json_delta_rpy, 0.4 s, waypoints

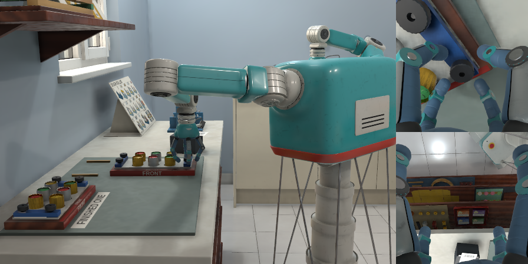R 280 -266 258, 0 0 -100, 0 100 0, 126, tips 0 -73 123, 72 0 123, 0 72 123, -72 0 123. L 357 344 59, 0 0 -100, -52 -85 0, 48, tips 0 31 123, 30 0 123, 0 -30 123, -31 0 123. Base. Camera -836 1260 457, 76 -62 -20, -63 -77 -2

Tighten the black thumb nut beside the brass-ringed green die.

{"right": {"position": {"x": 0.3, "y": 0.1, "z": -0.1}}, "left": {"position": {"x": -0.5, "y": 0.3, "z": 41.1}, "grip": 0.39, "thumb": {"thumb_x": 0.0, "thumb_y": 0.8, "thumb_z": 0.1}, "index": {"index_x": 3.0, "index_y": 0.0, "index_z": -0.1}, "middle": {"middle_x": 0.0, "middle_y": -1.5, "middle_z": 0.2}, "ring": {"ring_x": -1.0, "ring_y": 0.0, "ring_z": 0.1}}}
